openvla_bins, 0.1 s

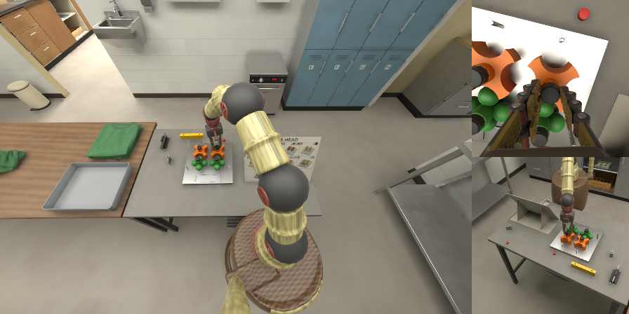R -123 -73 1018, 0 55 84, 96 -24 16, 29. Base. Camera 1738, 0 -55 -84

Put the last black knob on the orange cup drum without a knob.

128 128 128 128 151 163 40 128 128 128
